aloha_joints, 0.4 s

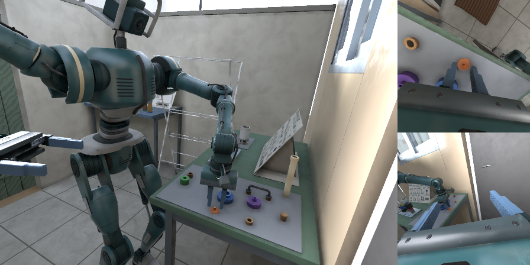R joints -2 125 -67 129 68 71 4, 320 -362 264, 82 57 -4, 57 -82 0, 110. L joints 80 5 -106 65 89 -70 -5, 506 -9 31, -1 -2 -100, -92 -40 1, 30. Torso joints 406. Base. Camera 759 -516 458, -53 79 -31, 82 57 7
[1.404, 0.081, -1.856, 1.130, 1.560, -1.216, -0.091, 0.27, -0.036, 2.184, -1.167, 2.255, 1.195, 1.247, 0.069, 1.00, 0.406, 0.000, 0.000, 0.000]

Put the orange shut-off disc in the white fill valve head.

[1.403, 0.071, -1.883, 1.114, 1.574, -1.193, -0.096, 0.00, -0.036, 2.184, -1.167, 2.255, 1.195, 1.246, 0.070, 1.00, 0.406, 0.000, 0.000, 0.000]
